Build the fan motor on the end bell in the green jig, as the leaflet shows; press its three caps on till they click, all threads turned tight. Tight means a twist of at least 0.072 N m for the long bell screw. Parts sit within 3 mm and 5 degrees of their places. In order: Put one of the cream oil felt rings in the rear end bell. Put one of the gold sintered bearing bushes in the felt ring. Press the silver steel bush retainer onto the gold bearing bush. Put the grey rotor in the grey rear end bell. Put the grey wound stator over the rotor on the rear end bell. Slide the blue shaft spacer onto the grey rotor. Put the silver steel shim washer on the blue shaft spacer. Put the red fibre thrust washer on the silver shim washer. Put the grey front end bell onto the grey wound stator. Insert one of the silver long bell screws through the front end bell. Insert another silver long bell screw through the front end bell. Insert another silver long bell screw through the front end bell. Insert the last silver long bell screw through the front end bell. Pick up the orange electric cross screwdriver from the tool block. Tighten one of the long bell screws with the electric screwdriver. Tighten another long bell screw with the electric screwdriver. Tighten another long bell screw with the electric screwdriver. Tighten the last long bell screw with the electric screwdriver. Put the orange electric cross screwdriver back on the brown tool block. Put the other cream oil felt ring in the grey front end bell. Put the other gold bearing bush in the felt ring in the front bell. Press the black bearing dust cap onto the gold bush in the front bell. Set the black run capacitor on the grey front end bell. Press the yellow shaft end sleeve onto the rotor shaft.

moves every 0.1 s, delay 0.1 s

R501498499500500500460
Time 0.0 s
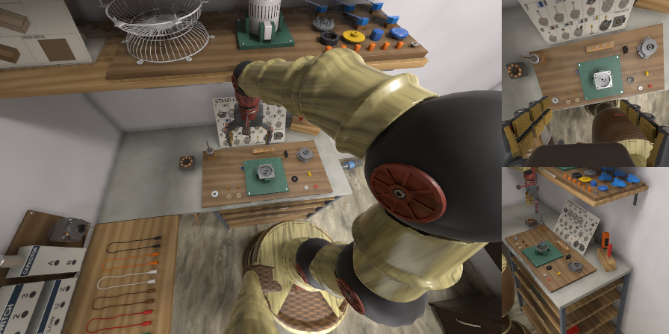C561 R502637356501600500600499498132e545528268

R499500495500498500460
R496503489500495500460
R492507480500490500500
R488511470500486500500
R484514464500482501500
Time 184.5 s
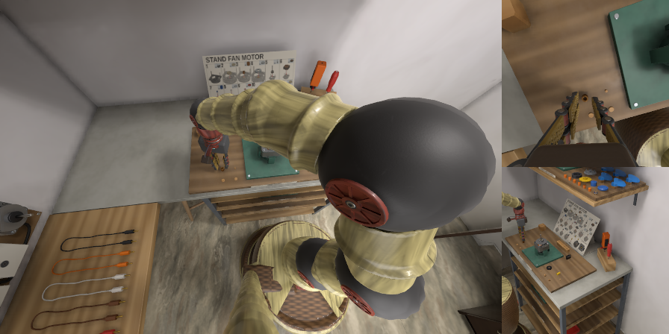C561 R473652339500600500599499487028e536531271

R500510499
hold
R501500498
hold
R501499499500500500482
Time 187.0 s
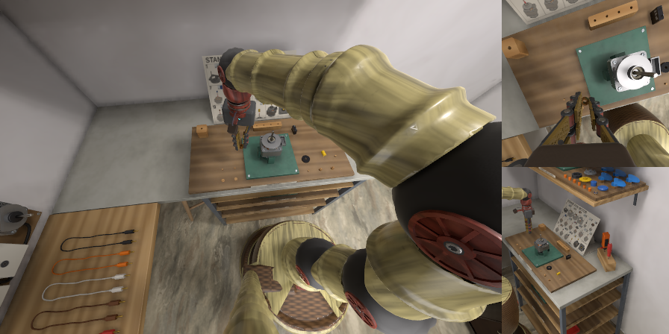C561 R495625347500600499599500488013e548526260

R535473512
R530478510
R526481509
R524483508
R523484508
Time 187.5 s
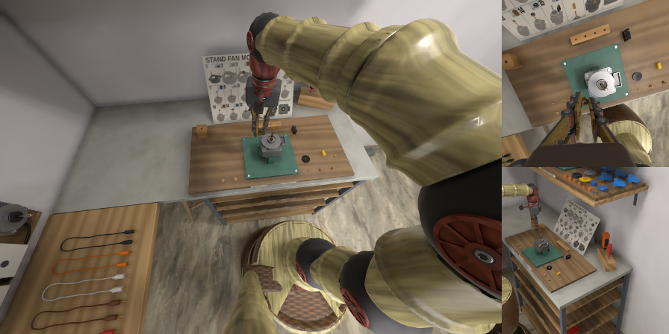C561 R512613354500600499599500488013e551525257

R524485508
R524486507
R519493505
R513501503
R506504501
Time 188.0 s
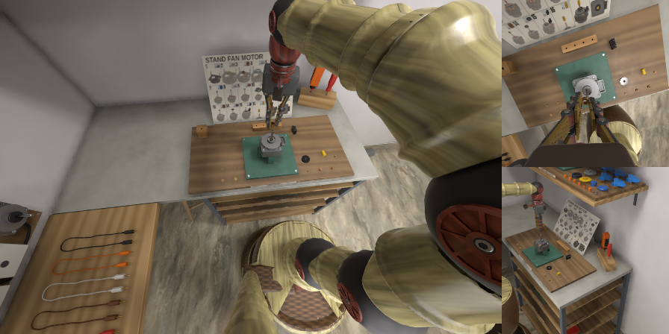C561 R524607358500600499599500488013e552525257

R502501500
hold
hold
hold
R501504497
R501509495
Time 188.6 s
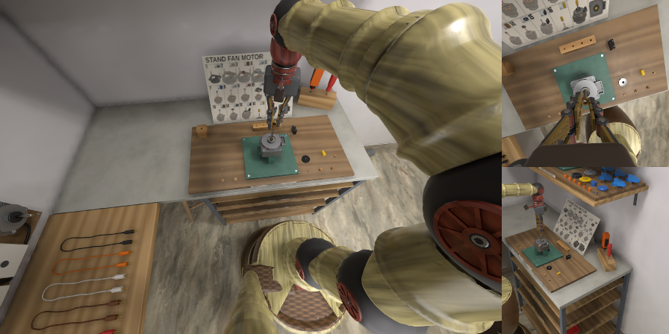C561 R525608359501600499599499488013e552525258

R501510495
R501508497
R501507499
R501507500
R501513499
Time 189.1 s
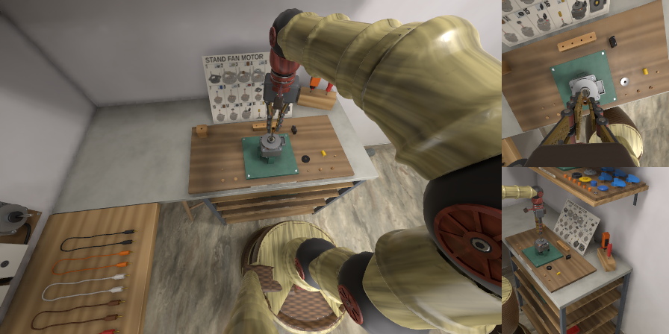C561 R525613357501600499599499488013e552525258

R501521498
R501524498
R502522499
R502515499
R501508499
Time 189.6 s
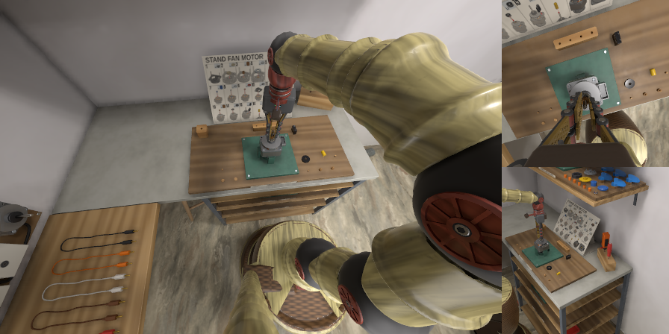C561 R525624357501600499599499488013e551526260

hold
hold
hold
R501499499500500500510
R501499499500500500507
hold
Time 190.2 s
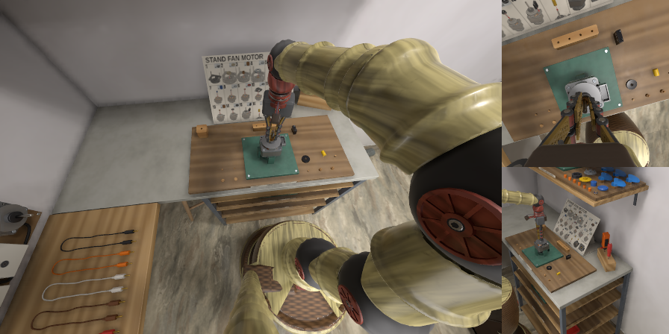C561 R525626357501600499599499488013e551526260

hold
hold
hold
hold
hold
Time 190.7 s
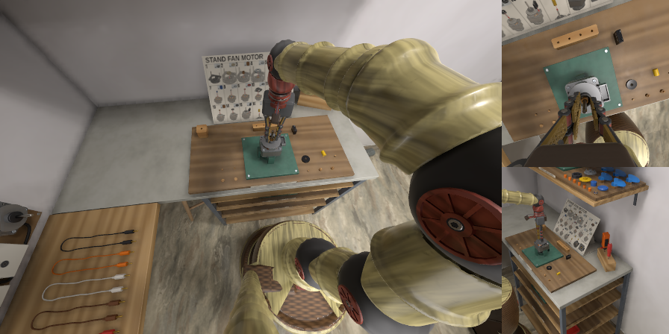C561 R525626357501600499599499488020e551526260

hold
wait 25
R501489499
R501479499
R501465499
R502456499500500500529
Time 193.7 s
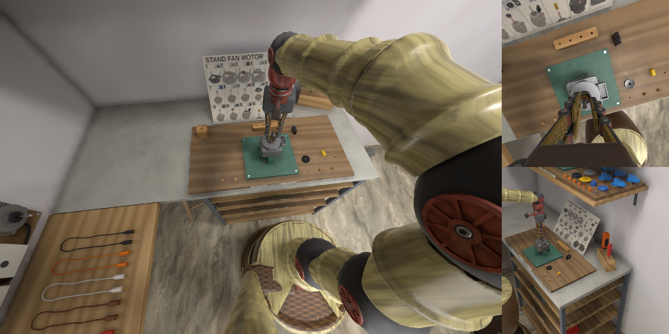C561 R525621357501600499599499488020e551526259

R503451499
R505454499
R511473498
R518495497
R526521496
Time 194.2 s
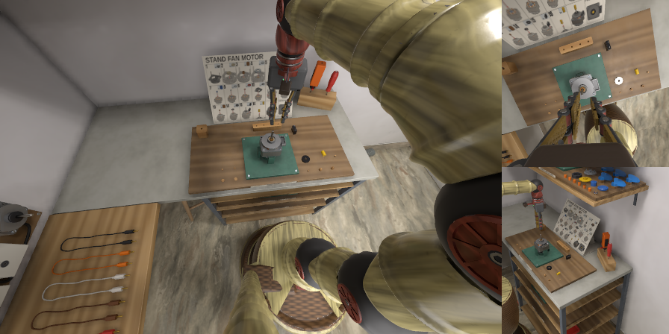C561 R527602357501600500599499488022e553524255

R531537496
R536543495500500500500
R539540494
R541537494501500500500
R542536494
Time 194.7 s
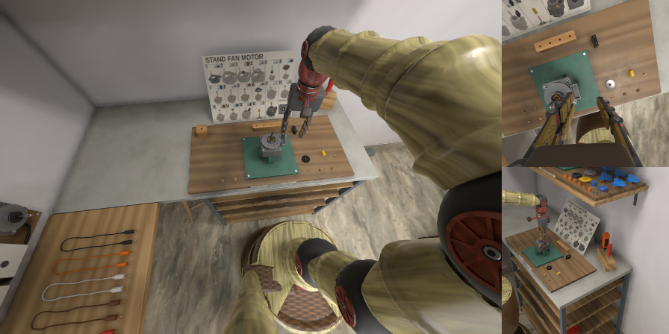C561 R545621355500600499599500488049e553525254

R542537494
R540540494
R533543495
R525544496
R515537497
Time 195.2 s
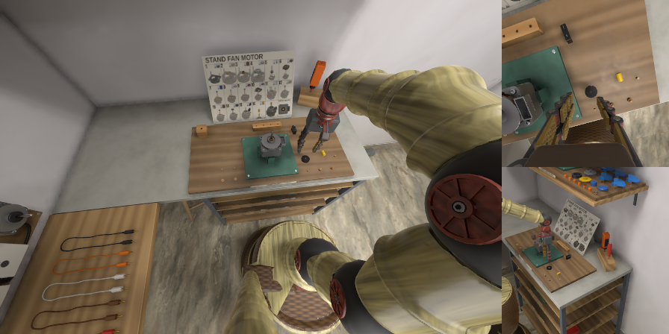C561 R564643354499600499599501488049e555527259

R506525499
R501512499
hold
R501499499
hold
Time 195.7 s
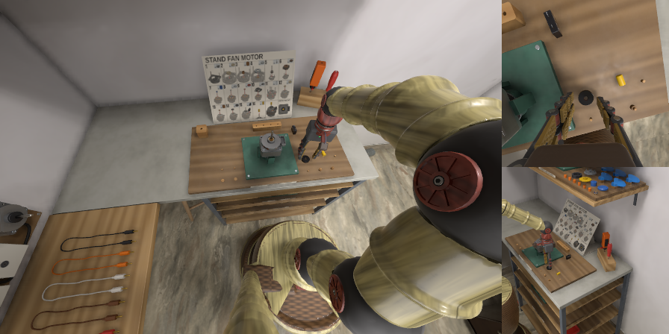C561 R567652353500600499599500488049e556529264

hold
hold
R501505499
R501511499
R501514498
R501510499
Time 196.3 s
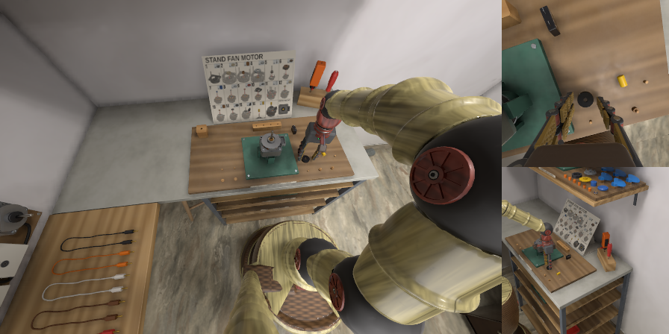C561 R567655353500600499599500488049e556529265

R501504499
hold
hold
R500499499500501500479
Re500496504
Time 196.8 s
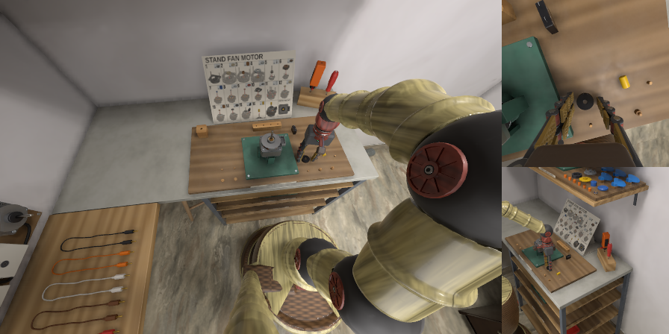C561 R567658353500600499599500488049e556530267

hold
R501499499
hold
hold
hold
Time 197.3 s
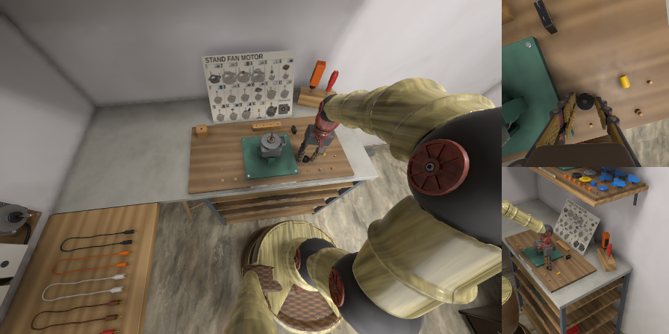C561 R567658353500600499599500487037e556529267

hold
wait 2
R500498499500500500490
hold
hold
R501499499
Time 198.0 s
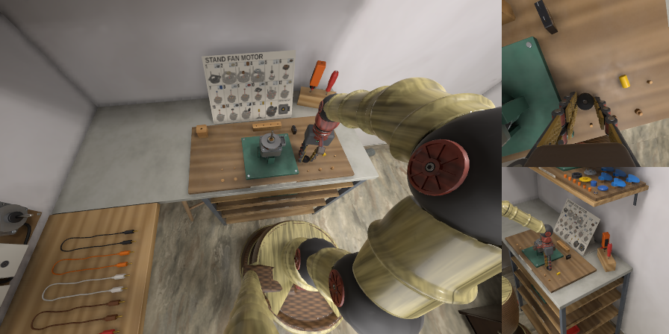C561 R567658353500600499599500487036e556529267

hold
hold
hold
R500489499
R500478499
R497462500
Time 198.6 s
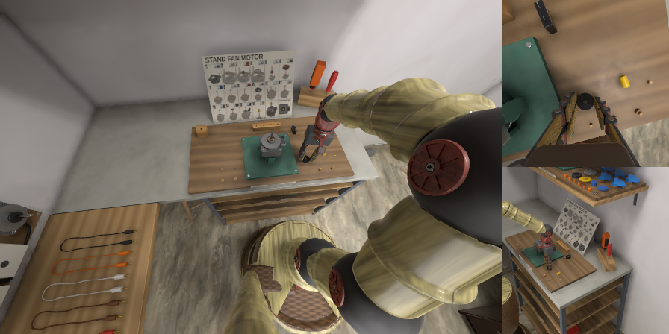C561 R567658353500600499599500487035e556529266

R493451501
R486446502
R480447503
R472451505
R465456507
